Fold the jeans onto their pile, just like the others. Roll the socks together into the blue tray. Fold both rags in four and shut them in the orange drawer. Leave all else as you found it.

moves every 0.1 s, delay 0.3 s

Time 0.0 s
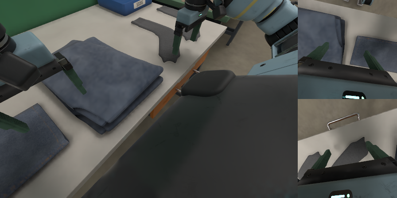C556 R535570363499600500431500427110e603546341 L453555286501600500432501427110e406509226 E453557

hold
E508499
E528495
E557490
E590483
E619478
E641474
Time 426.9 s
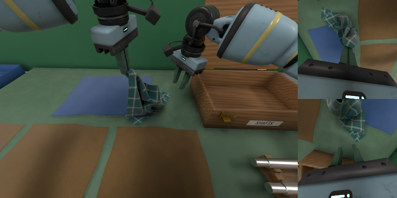C541 R529566352488599507449488585030e592527297 L484539335505599513464514408003e418511294 E500542

R498492487498511508500 L502463504506492493500
R498493487498511508500 L501463504506491493500
R498494487498511508504 L501463504506491493500
R498494487498511508500 L501463503506492493500
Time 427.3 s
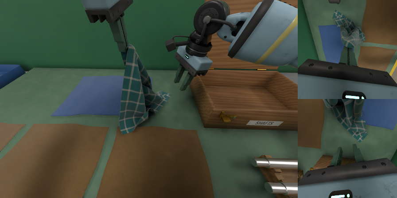C541 R529563347479598508466485593033e598527294 L485523337512597521478523405003e419504291 E500542

R498493487499511507500e515497491 L501464503506492493500
R498494487499511507500 L501464504506491493500e504482489
R498494486498511508503 L501463504505491493500
R499495487498511508500 L501462503506491493500
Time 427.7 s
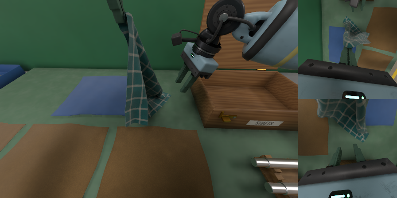C541 R528560341470595510483484597037e605527290 L485506338519593531493533406003e420498287 E500542

R499496488499510507500 L501466503506492494500
R499497492499506504500 L501479502504495496500
hold
hold
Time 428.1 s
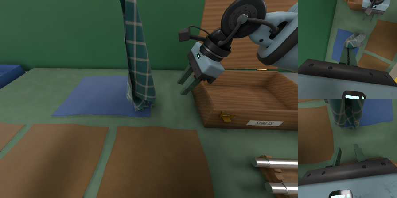C541 R527558335461591514501485599040e612527286 L485491339523588541509540409003e423490283 E500542

R500500501500500500500
hold
hold
hold
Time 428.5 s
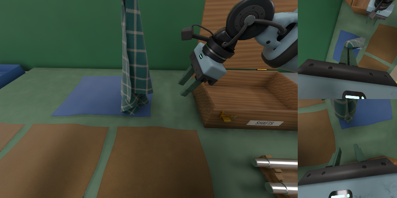C541 R527557335461591514503486599040e612527286 L486489339524587543511541410003e423490282 E500542

hold
hold
hold
hold
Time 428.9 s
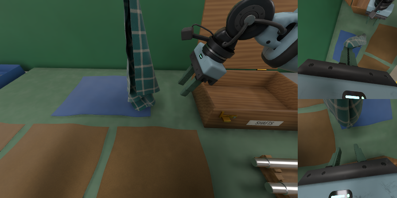C541 R527557335461591514503486599040e612527286 L486489339524587543511541409003e423490282 E500542

hold
hold
hold
hold
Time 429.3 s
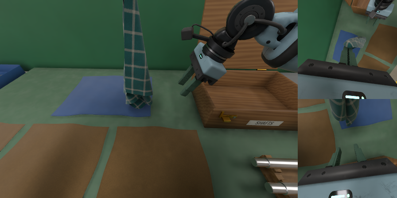C541 R527557335461591514503486599040e612527286 L486489339524587543511541409003e423490283 E500542

hold
hold
hold
hold
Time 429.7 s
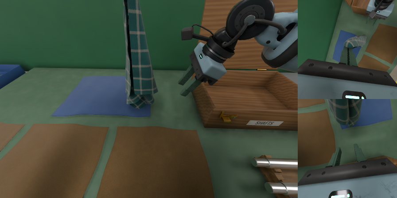C541 R527557335461591514503486599040e612527286 L486489339524587543511541409003e423490283 E500542

hold
hold
hold
hold
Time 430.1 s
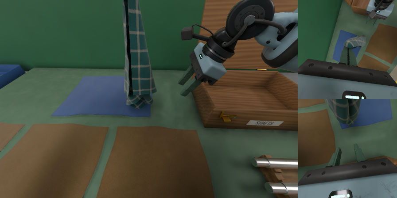C541 R527557335461591514503486599040e612527286 L486489339524587543511541409003e423490283 E500542

hold
hold
hold
hold
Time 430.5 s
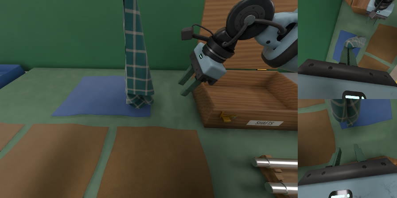C541 R527557335461591514503486599040e612527286 L486489339524587543511541409003e423490283 E500542

hold
hold
hold
hold
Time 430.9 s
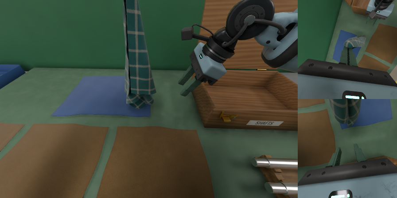C541 R527557335461591514503486599040e612527286 L486489339524587543511541409003e423490283 E500542

hold
hold
hold
hold
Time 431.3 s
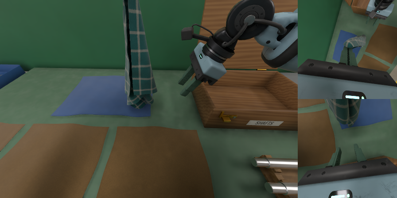C541 R527557335461591514503486599040e612527286 L486489339524587543511541409003e423490283 E500542

hold
hold
hold
hold
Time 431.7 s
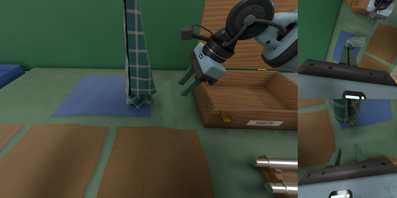C541 R527557335461591514503486599040e612527286 L486489339524587543511541409003e423490283 E500542

hold
hold
hold
hold
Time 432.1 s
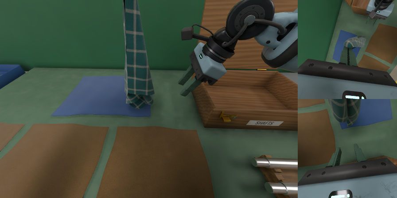C541 R527557335461591514503486599040e612527286 L486489339524587543511541409003e423490283 E500542

hold
hold
hold
hold
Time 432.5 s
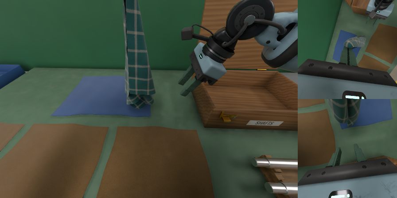C541 R527557335461591514503486599040e612527286 L486489339524587543511541409003e423490283 E500542

hold
hold
hold
hold
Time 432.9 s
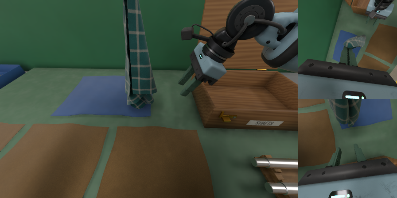C541 R527557335461591514503486599040e612527286 L486489339524587543511541409003e423490283 E500542

hold
hold
hold
hold
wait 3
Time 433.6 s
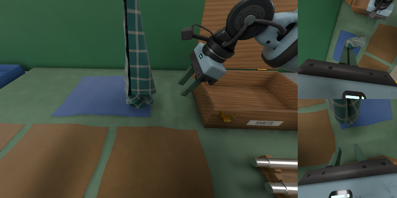C541 R527557335461591514503486599040e612527286 L486489339524587543511541409003e423490283 E500542

hold
hold
hold
hold
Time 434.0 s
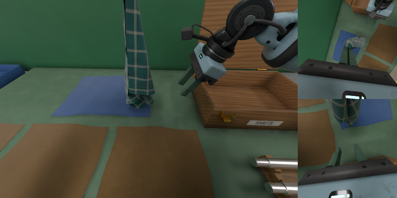C541 R527557335461591514503486599040e612527286 L486489339524587543511541409003e423490283 E500542

hold
hold
hold
hold
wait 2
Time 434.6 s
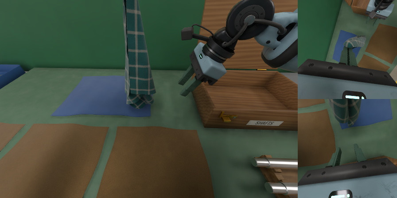C541 R527557335461591514503486599040e612527286 L486489339524587543511541409003e423490283 E500542

hold
hold
R499500498500502500500
R496500489502508501500
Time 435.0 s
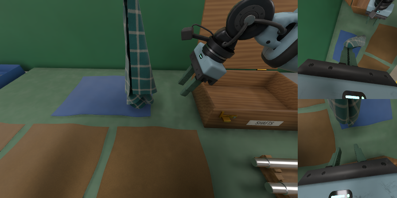C541 R527557335461591514503486599040e612527286 L486489339524587543511541409003e423490283 E500542

R494499480504514501503
R492499475504517501500
R490499476504518501495
R490499478504518501500
R490499479504518501500
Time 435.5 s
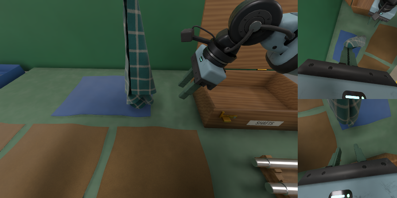C541 R525557329462590523517482597043e615525284 L486489339524587542511541409003e423490283 E500542

R489499480503518501500
R489499482504518501500
R489500486504518501500e483483506
R488499489504518501503e478482508
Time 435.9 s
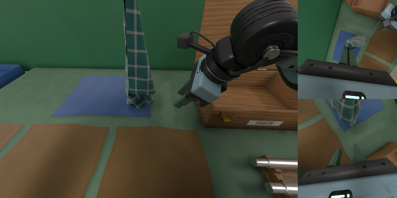C541 R521557320469587539543476587037e613520284 L486489339524587542511541409003e423490283 E500542

R488499492504518501500e475483509
R488499494504517502497
R487500497505516505500
R485500499506515508500
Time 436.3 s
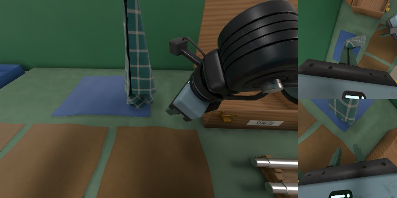C541 R516557314480584551564472571040e604513287 L486489339523587543511541409003e423490283 E500542

R484500500507514509500
R483501500508514509500
R482502500508514509500
R482503500507514510497
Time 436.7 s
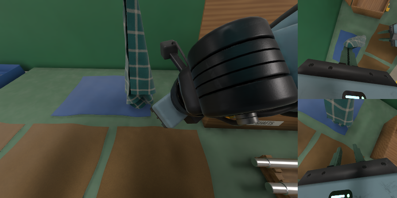C541 R510556313485577562581474552034e594510290 L486489339523587542511541409003e423490282 E500542

R482503501507514510500e468497507
R481503501508514509500
R480503501508514509500
R480505501508514509500
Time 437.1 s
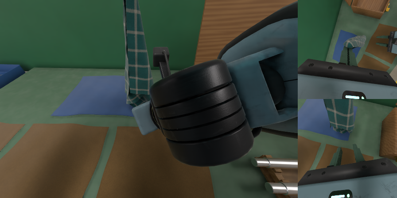C541 R503557313489568573593482531031e581510294 L486489339523587543511541409003e423490282 E500542

R480505501508514509500
R481504500507512509503e463499499
R488502500504508506500e477495497
R496501500502503502500
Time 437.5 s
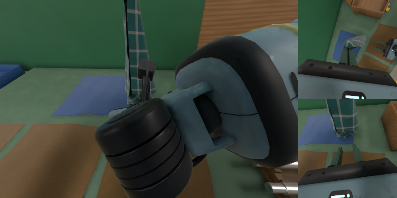C541 R494559313496558582599493509031e565511297 L486489339523587542511541409003e423490283 E500542

R500500500500500500496
hold
R500500500500500500500
R500500500500500500506
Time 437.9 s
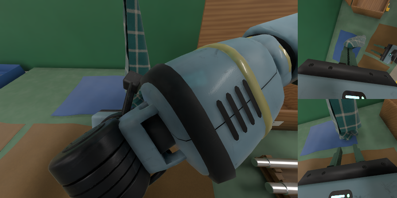C541 R490560313500553585600500500034e559510296 L486489339524587543511541409003e423490283 E500542

hold
hold
hold
hold
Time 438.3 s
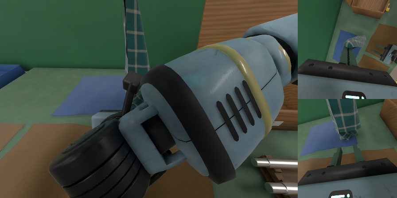C541 R490560313500553585600500500030e559510296 L486489339524587543511541409003e423490283 E500542

hold
hold
hold
hold
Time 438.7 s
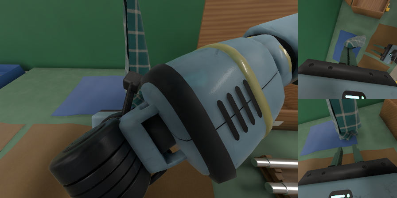C541 R490560313500553585600500500030e559510296 L486489339524587543511541409003e423490282 E500542

R495499507504500500503
R491499513507500500500
R489498515508500500495
R490498514508500500500
R491498514508500500500
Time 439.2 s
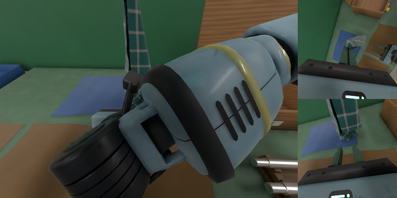C541 R489560315500550587600500500033e557510296 L486489339523587543511541409003e423490283 E500542

R492498513509500500500
R494498512509499500500
R497498512508500500500
R499499512505500500503
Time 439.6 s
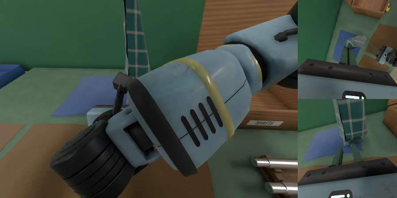C541 R485559321500539592600500500028e552511296 L486489339523587543511541409003e423490282 E500542

R500500512
R501501511500500500495e503498500
R500503510
R500503510
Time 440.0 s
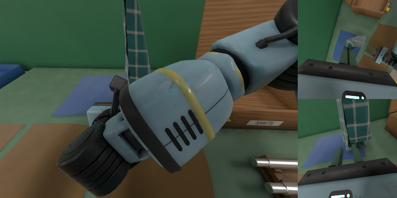C541 R483558327500530595600500500031e551511296 L486489339524587543511541409003e423490282 E500542

R500504510
R500504510
R500505509
R500505509
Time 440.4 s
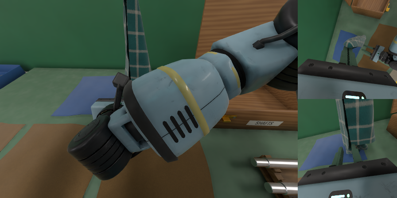C541 R483559331500531595600500500026e552512296 L486490339524587543511541410003e423490283 E500542

R500504508
R500502505
hold
hold
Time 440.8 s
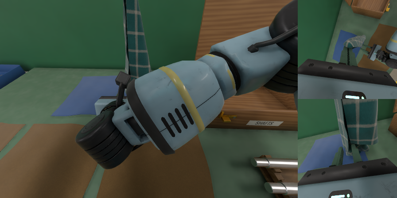C541 R483562335500531595600500500026e553513297 L486490339524587543511541409003e423490283 E500542

R501500500500500500496
R502500500
R502500500500500500496
R501500500500500500496
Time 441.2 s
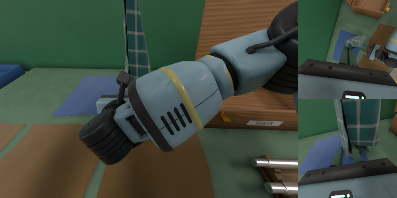C541 R483562336500531595600500500023e553513297 L486490339524587543511541409003e423490283 E500542

R500500500500500500496
R500500500500500500496
R500500500500500500496
R500500500500500500496
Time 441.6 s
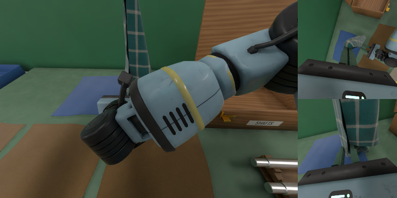C541 R484562336500531595600500500015e553513297 L486490339524587543511541409003e423490283 E500542

R500500500500500500497
hold
R500500500500500500503
R500500500500500500497
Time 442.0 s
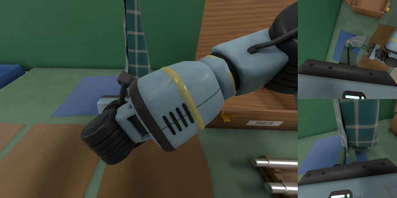C541 R484562336500531595600500500007e553513297 L486490339524587543511541409003e423490283 E500542

R500500500500500500497
hold
hold
hold
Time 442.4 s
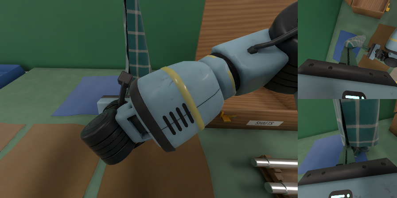C541 R484562336500531595600500500004e553513297 L486490339524587543511541409003e423490283 E500542

hold
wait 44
R500500500500500500497
hold
hold
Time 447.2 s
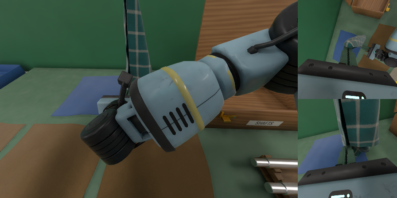C541 R484562336500531595600500500004e553513297 L486490339524587543511541409003e423490283 E500542

hold
hold
R500500500500500500505
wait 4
R501497493497498497500
R503493487493497493500 L499501499
R506489485492496491500 L498501498
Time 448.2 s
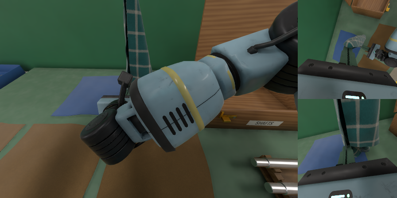C541 R484562336500531595600500500002e553513297 L486490339524587543511541409003e423490283 E500542

R508489486492496491500 L498502498
R509489487492496492500 L498502498
R510488489492496492500e514482492 L498502497
R512486489492493491500e520482491 L497503497499500500500
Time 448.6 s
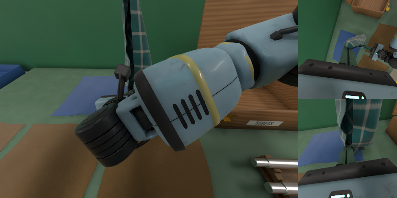C541 R486558330500540591599488506002e557508295 L485490339524587543511541410003e422490283 E500542

R514484489492489490500e528487493 L496503496499500499500
R517483490492488490500e536498498 L495503495
R520482490491488491500e539501497 L495504495500500499500
R523482490491488491500e541502495 L494505495499500499500
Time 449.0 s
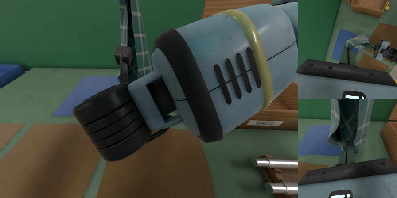C541 R491552325497551586595476518002e566501292 L484491338524588542511540409003e420491283 E500542

R525479491492487490500e540505494 L494504494
R525479492492487490500e537504492 L494504493499500499500
R526479493492487490500 L493505493
R524478494492487490500 L493505493500500499500
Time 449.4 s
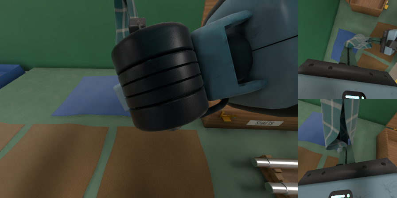C541 R501544321490563577586467538002e583503290 L481493335525588541511540409003e415492282 E500542

R522478496492488491500e525503491 L493506493500500499500
R520479498494487493500e522512496 L494506493499501499500
R519480500496486494500 L494506494499501499500
R518478501496486495500 L495506494499500499500
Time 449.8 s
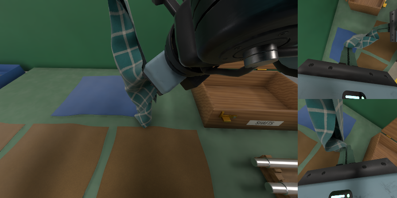C541 R511534318486573567572461558002e596503286 L478495332526587541512539409003e410494282 E500542

R517477500496486496500 L494505492499500498500
R517477501497486496500 L494506492
R517478502497486496500 L494506493499500499500
R517477503497486496500 L494507493499500499500
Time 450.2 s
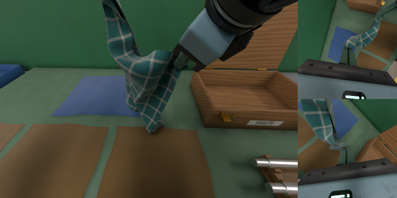C541 R519525318479578558555460574002e605506282 L476498329528587540512538408003e405496281 E500542

R516477503497486496500 L494507492499500499500
R515477504497486496500 L494507492499500499500
R515477505497486496500 L494507492499500499500
R515476507497486496500 L494507492499500498500
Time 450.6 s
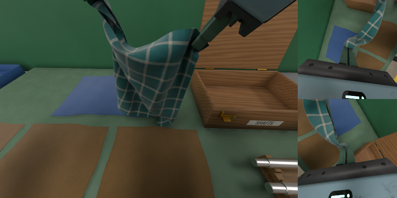C541 R526515319472582549536461585002e610506280 L473501326530587539512537408003e401499280 E500542

R514477507497487496500 L495507492
R508486504498492497500 L497505494499501499500
hold
L500500500
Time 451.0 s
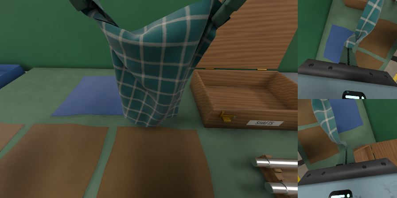C541 R533505321468587539515464592002e609505279 L471504322531587538513536408003e396501279 E500542

hold
hold
hold
hold
